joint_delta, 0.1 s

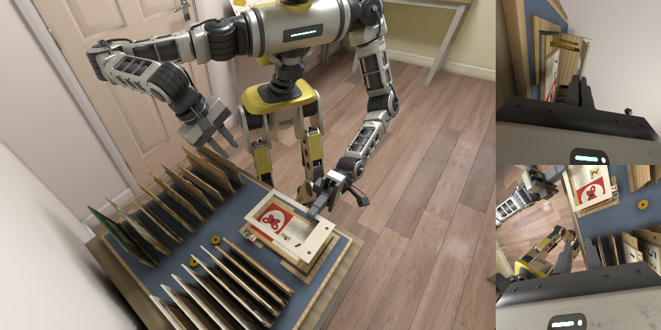R joints 81 90 -73 124 -67 78 7, 331 -284 226, 6 44 -90, 46 -81 -36, 24. L joints 27 14 -62 80 11 9 -71, 482 -120 76, 55 -84 3, -2 2 100, 2. Torso joints 386. Base. Camera 804 -340 642, -69 14 -71, 28 96 -7

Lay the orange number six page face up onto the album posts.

R470583481599437458473500 L500500499499501502501498 B500500500
